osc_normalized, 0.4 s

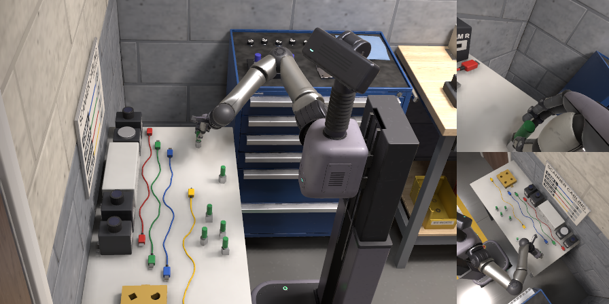R 426 -328 55, 35 0 -93, 0 -100 0, 20, tips 13 23 104, 20 55 105, 5 55 105, -8 34 56. Base. Camera 486 1263 1311, -8 -76 -64, -100 6 5

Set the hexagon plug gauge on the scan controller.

[0.000, 0.000, 0.000, 0.000, 0.000, 0.000, 1.00, 0.001, 0.029, 0.000, 0.000, -0.038, 0.001, 0.000, -0.035, 0.000, 0.000, 0.000, 0.000, 0.000, 0.000, 0.000]
